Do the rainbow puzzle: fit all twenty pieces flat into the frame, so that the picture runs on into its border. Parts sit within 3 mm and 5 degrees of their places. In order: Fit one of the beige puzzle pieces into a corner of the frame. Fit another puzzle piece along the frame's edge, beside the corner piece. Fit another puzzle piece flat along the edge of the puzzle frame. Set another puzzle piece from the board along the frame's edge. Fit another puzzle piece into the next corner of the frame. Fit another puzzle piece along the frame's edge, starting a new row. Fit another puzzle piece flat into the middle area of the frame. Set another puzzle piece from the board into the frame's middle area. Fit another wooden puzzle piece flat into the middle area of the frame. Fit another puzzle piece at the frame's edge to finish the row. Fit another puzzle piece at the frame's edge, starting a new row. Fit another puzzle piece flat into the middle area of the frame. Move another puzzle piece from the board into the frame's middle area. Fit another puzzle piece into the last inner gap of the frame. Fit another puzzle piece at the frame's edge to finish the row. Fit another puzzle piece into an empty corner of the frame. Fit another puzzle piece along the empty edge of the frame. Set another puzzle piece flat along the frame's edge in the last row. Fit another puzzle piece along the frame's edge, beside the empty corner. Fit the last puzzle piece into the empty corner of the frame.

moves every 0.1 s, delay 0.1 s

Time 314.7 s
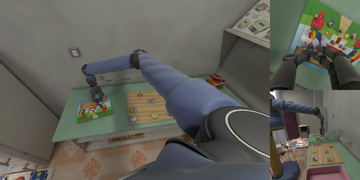C546 R403708415501600500432501426000t500488676i515513678m485503675e497580389 E469545

R468504495500480501500
R480507497500487501500
R492507498501493500500
R498504498
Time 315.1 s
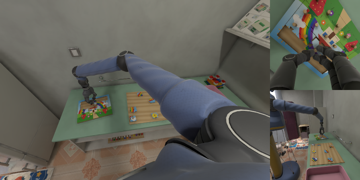C546 R391711414501600500454500411000t500488676i515513678m485503675e486581384 E469545

R500501498
R500499498500500501500
hold
R500499499
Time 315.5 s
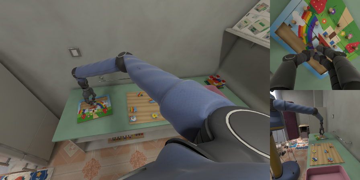C546 R391712413500600500455500411000t500488676i515513678m485503675e486581384 E469545

hold
hold
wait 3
R501498498
hold
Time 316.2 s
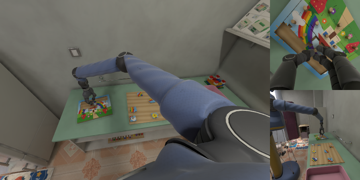C546 R391712413500600500455500411000t500488676i515513678m485503675e487581385 E469545

R501498499t500506498i500488495
hold
hold
R501503498
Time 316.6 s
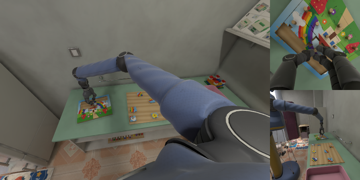C546 R391712413500600500455500411000t500487676i515512678m485503675e487581385 E469545

R502508497
R502510497
R502508498
R502506498
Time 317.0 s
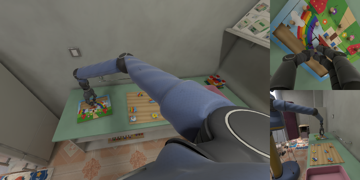C546 R392715413500600500455500411000t500487676i515512678m485503675e487583384 E469545

R501504498501501500500
R500503499
R500502499
R500502499
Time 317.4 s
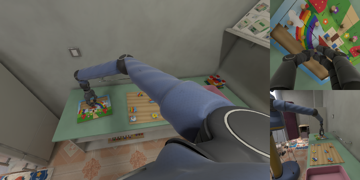C546 R392718413500600501454501411000t500487676i515512678m485503675e487585384 E469545

R500502499
hold
hold
Rt500504499i500494498
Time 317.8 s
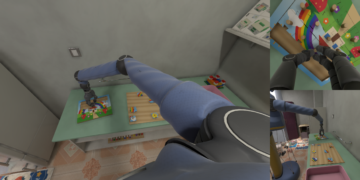C546 R392718413500600501454501411000t500486677i515513678m485503675e487586384 E469545

Rt500501500i500499500
Rt500498500i500502500m500502500
R500501499t500497500i500503500m500503500
Rt500496500i500504500m500505501
Rt500491500i500509500m500512501
Rt500483500i500516500m500518502
Rt500482500i500518500m500517502
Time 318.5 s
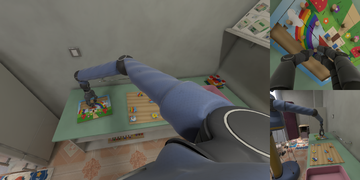C546 R392719413500600501454501411014t500479676i515518677m485514676e486586384 E469545

Rt500484500i500516500
Rt500490500i500512501m500506501
Rt500498500i500504501m500505501
R501500499t500502501i500499501m500504501
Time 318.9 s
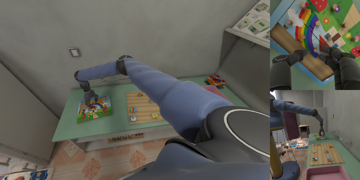C546 R392719413500600501454501411041t500464676i515531677m485523677e487586384 E469545

R501495499i500498501
R501487499t500504501i500497501
R507478498500503500500t500505500i500496500
R519473496500508500500t500502500i500499500m500499500
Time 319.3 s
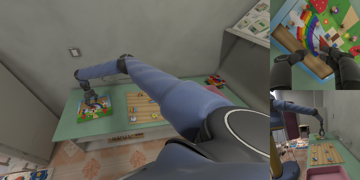C546 R394714413500600501453501412037t500469677i515529678m485526678e490583386 E469545

R536477494500514500500t500505498i500496499m500496499e539491518
R553488491499520500500t500502500i500499500m500499500e553497520
R563495490499525500500t500505499i500497499m500497499
R565499490499527500500t500500501i500500501m500502501
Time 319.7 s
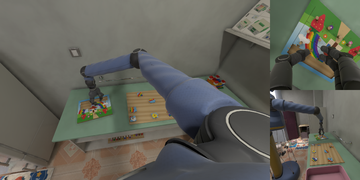C546 R415708410500600501430501429031t500472676i515527678m485524678e514581395 E469545

R564499490499528499500m500502500
R564500489499529499500
R564500489499529500500e565507503
R565500489499528500500e563505500
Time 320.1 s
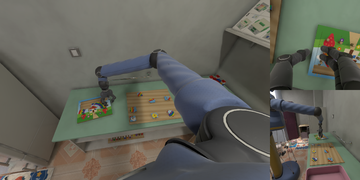C546 R439708407500600501408501461032t500472677i515527678m485526678e536583398 E469545

R565499491499528499500e562503497
R564500490499528499500e562503494
R564500490499528500500e561502491
R564499490499528500500
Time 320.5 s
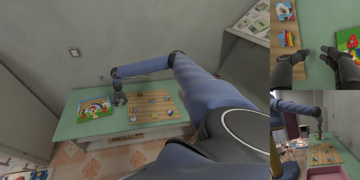C546 R471708402500600501400500508032t500472677i515527678m485526678e572584396 E469545

R564498490499528500500
R564500489499528499500
R564499490499528500500
R564499490500528500500e559493476
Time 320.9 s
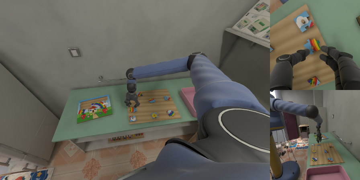C546 R500708398500600500413500550032t500472677i515527678m485526678e600584388 E469545

R564499490500528500500e555488475
R564500490499528500500
R564499490499528500500
R564498490500528500500
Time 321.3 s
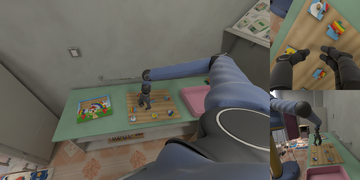C546 R525708395500600500438500579032t500472677i515527678m485526678e618580379 E469545

R564499489500528500500
R564499489500528500500
R564499490500528500500
R564499490499528500500
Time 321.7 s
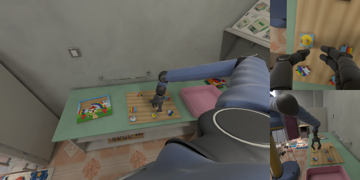C546 R556708391500600500483500598032t500472677i515527678m485526678e646571359 E469545

R560499491499527500500
R552499492500525500500
R542502492500522500500
R532506494500517500500
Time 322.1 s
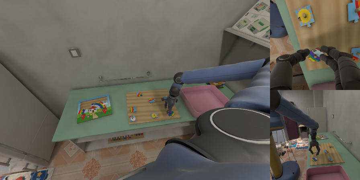C546 R578708388500600499517501598032t500472677i515527678m485526678e657564347 E469545

R520508496500511499500
R508508498500506500500
R502505499500503500500
hold
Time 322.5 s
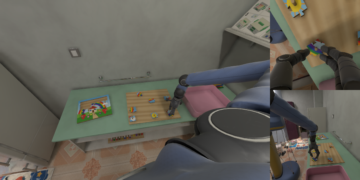C546 R585713387500600499533501594032t500472677i515527678m485526678e660562343 E469545

hold
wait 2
R499499499
R498499499
hold
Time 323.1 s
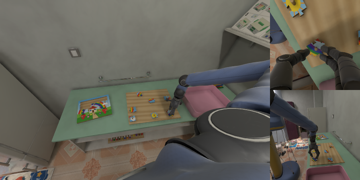C546 R585713387500600499533501595032t500472677i515527678m485526678e660562343 E469545

hold
R499498499
hold
R500499499t500505500i500495500m500497501
R502502499i500494500m500496501
R503506500t500506500m500495500
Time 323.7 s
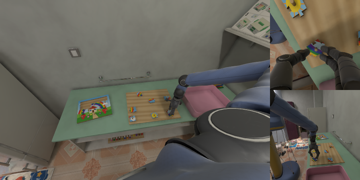C546 R585713387500600499533501595029t500474677i515525678m485525678e660562343 E469545

R503508500t500505500i500494500m500494500
R502507499t500505500i500494500m500494500
R500504499t500505500i500494500m500494500
R499502499t500505500i500494500m500494500
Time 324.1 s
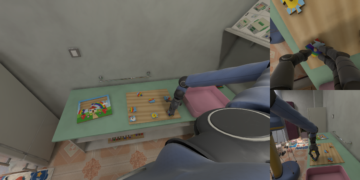C546 R586717388500600499533501595016t500480677i515518679m485519679e659563344 E469545

Rt500505500i500494500m500494500
Rt500505500i500494500m500494500
Rt500505500i500494500m500494500
Rt500500499i500499499m500494499
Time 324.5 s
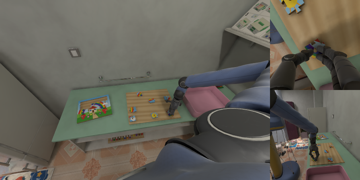C546 R586717388500600499533501595005t500485677i515513679m485512679e659563344 E469545

Rt500503498i500496498m500498499
Rt500507497i500494497m500497498
Rt500510496i500492497m500496497
hold
